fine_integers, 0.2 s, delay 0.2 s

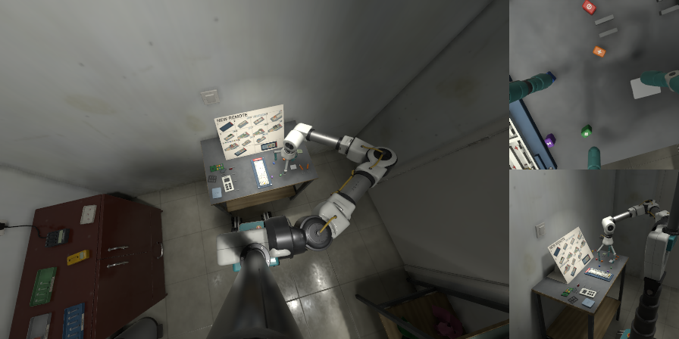R 446 -259 57, 0 0 -100, -68 -73 0, 111, tips 0 -59 199, 56 32 200, -54 31 200. Base. Camera 46 -17 1074, 36 -4 -93, -14 -99 0
44612,-25859,5652,-29210,11533,55,11076,0,-5897,19950,5588,3226,19986,-5352,3099,19967,0,0,0

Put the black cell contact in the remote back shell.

54483,-34190,5461,-24723,19357,-52,7470,0,-3875,19952,3995,2286,19985,-3699,2116,19966,-1,4,-1
